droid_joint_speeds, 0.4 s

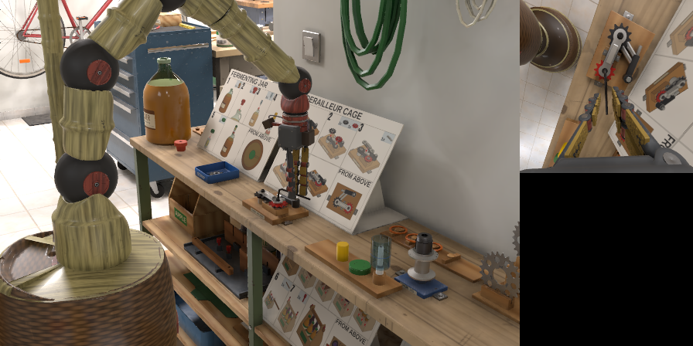R joints -22 8 30 95 -1 47 66, 531 202 92, 1 -1 -100, 68 73 0, 24. Torso joints 62. Base. Camera 155 -1301 708, 17 92 -35, 98 -19 -1

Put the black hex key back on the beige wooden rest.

[0.15, -0.14, 0.08, 0.14, 0.38, -0.29, -0.40, 0.82, 0.000, 0.000, 0.000, 0.000]
